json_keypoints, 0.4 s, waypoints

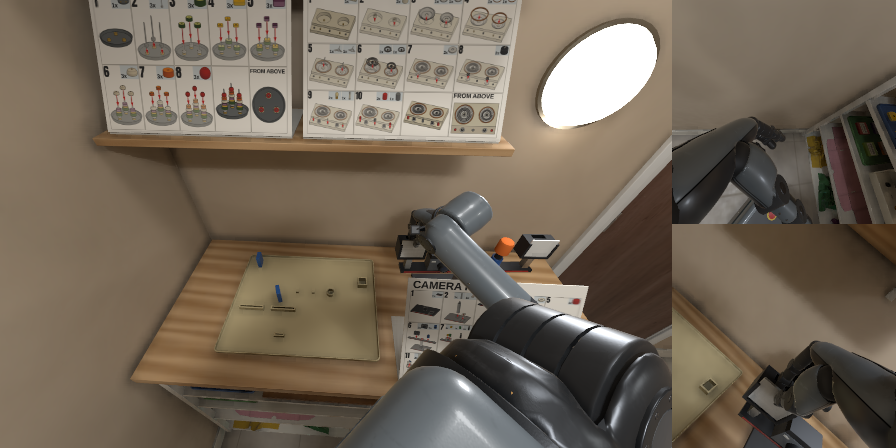R 347 -532 1159, 6 -2 -100, 81 -58 6, 0, tips 17 41 124, 24 55 125, 6 54 124, -14 43 56. L 245 303 725, 26 -76 -60, -49 -64 59, 96, tips 17 13 122, 29 -106 123, 6 -107 125, -18 -107 121. Base. Head -40 42. Camera 114 -54 1656, 57 -48 -67, -64 -77 0
{"right": {"points": [340.1, -529.2, 1278.4, 338.7, -525.8, 1158.1, 354.9, -537.4, 1159.2], "thumb": [16.9, 40.6, 123.7], "index": [24.2, 55.5, 124.6], "middle": [5.6, 54.1, 124.2], "ring": [-13.6, 43.1, 56.4]}, "left": {"points": [213.9, 394.2, 796.9, 216.5, 266.3, 759.5, 273.8, 340.2, 690.8], "thumb": [16.9, 12.7, 121.9], "index": [29.1, -106.0, 123.5], "middle": [5.6, -106.9, 124.6], "ring": [-18.0, -107.0, 121.0]}, "base": [0.0, 0.0, 0.000], "head": [-0.697, 0.732]}

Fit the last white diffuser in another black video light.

{"right": {"points": [340.5, -528.7, 1278.4, 337.7, -525.1, 1157.9, 355.8, -538.4, 1159.2], "thumb": [16.9, 38.0, 124.1], "index": [24.3, 58.4, 125.0], "middle": [5.6, 57.2, 124.5], "ring": [-13.5, 43.2, 56.4]}, "left": {"points": [214.4, 394.5, 796.8, 217.0, 266.6, 759.4, 274.3, 340.5, 690.7]}, "base": [0.0, -0.1, 0.000], "head": [-0.686, 0.732]}
